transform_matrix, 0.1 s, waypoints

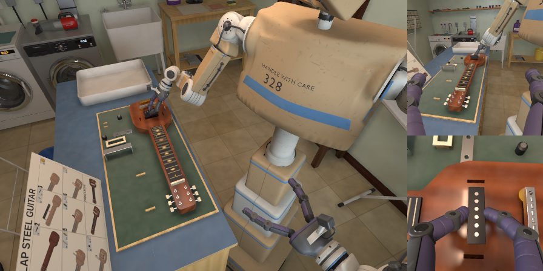R 192 -655 94, 54 -25 -81, -42 -91 0, 15, tips 0 -14 145, 0 17 146. L 381 128 372, -25 -97 -7, -97 25 0, 126, tips 0 75 146, 0 -74 147. Base. Camera 707 207 888, -51 -48 -71, -68 73 -1
right matrix: 0.732 -0.420 0.536 0.192 -0.341 -0.908 -0.245 -0.655 0.589 -0.003 -0.808 0.094; gripper: 0.015; thumb: 0.000 -0.014 0.145; index: 0.000 0.017 0.146
left matrix: -0.013 -0.968 -0.252 0.381 -0.069 0.252 -0.965 0.128 0.998 0.004 -0.070 0.372; gripper: 0.126; thumb: 0.000 0.075 0.146; index: 0.000 -0.074 0.147
base: 0.000 0.000 0.000

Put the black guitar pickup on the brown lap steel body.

right gripper: 0.000; thumb: 0.000 0.015 0.128; index: 0.000 -0.027 0.117
left matrix: -0.014 -0.968 -0.252 0.381 -0.068 0.252 -0.965 0.127 0.998 0.003 -0.069 0.372
base: 0.001 0.000 -0.001
